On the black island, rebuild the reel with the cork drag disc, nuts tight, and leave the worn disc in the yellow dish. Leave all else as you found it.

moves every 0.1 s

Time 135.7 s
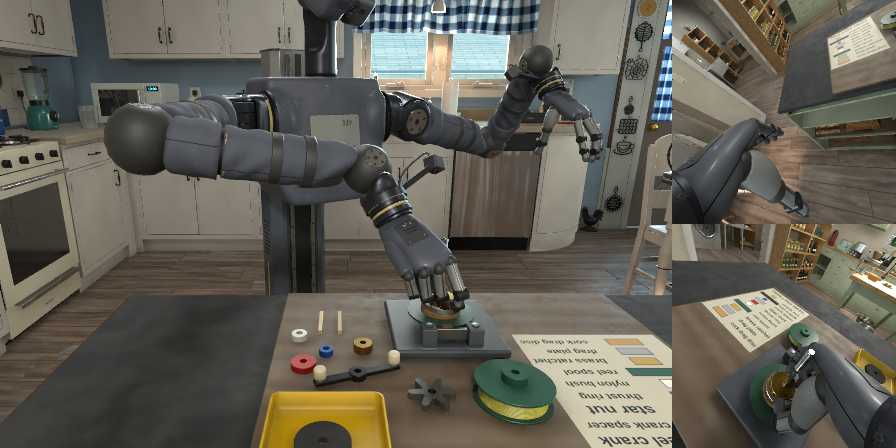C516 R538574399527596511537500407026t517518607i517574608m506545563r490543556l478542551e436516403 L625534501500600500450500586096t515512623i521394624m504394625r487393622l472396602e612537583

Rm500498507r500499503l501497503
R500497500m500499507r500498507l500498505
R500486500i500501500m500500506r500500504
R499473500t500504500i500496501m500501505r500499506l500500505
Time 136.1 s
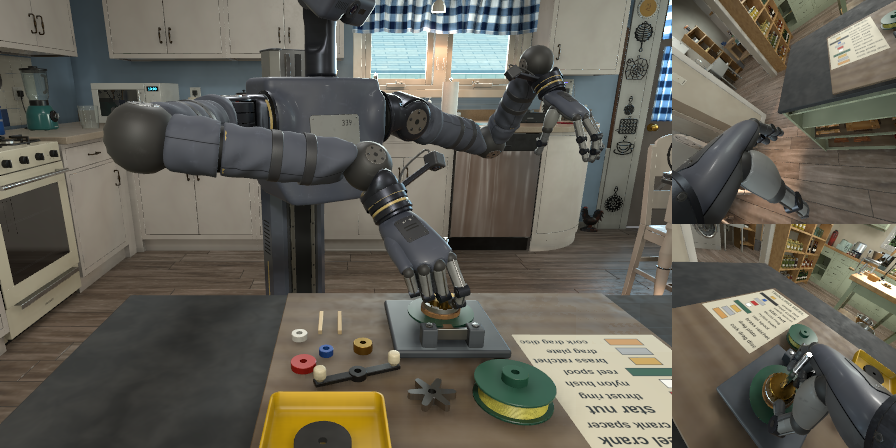C516 R538572399527596511537500407029t516516607i516577607m506543571r490541562l478539556e436515403 L625534500500600500450500586096t515512623i521394624m504394625r487393622l472396602e612537583

R499461500t500502500i500498500m500500503e497477502
R500453500t501506499i501495499m500500499r500500501l501500501
R501454499499500501500t500500499i500499500m500500501r500500501l501500501
R502460496t500503499i500496499m500500499r500500499l500500499
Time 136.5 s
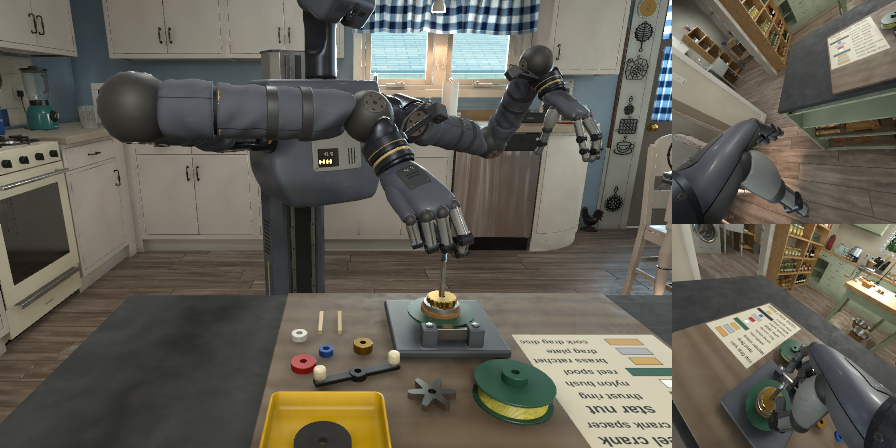C516 R538553399527596510537500407022t517521606i517573607m506543573r490541565l479539559e435505404 L625534501500600500450500586096t515512623i521394624m504394625r487393622l472396602e612537583

R505472485500500502500t500501500i500499501m500500501r500500501l500500501
R508483472500500502500t500501500i500497500
R511497461499501502500i500501501r500500501e513496499
R513507455499501502500i500501500
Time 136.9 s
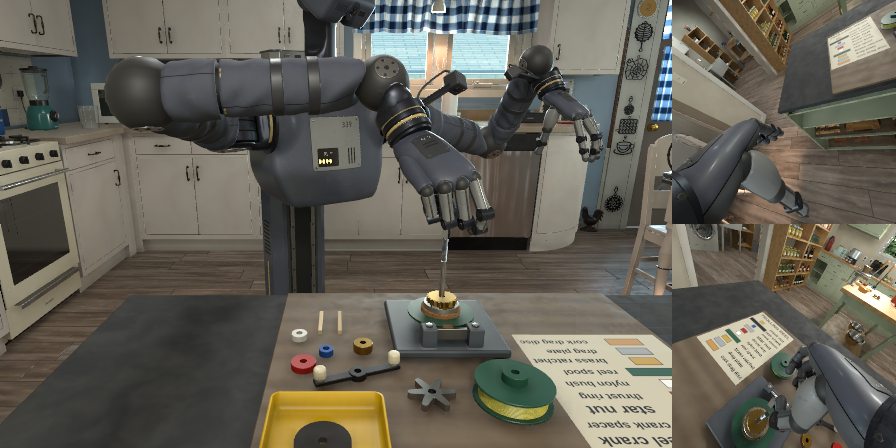C516 R541545388524597510536500407021t516522606i517571607m506543574r490541566l479539560e439502404 L625534501500600500450500586096t515512623i521394624m504394625r487393622l472396602e612537583

R513516454499501502500
R513524457499501502500
R512530460498501502500
R510535464498501502500
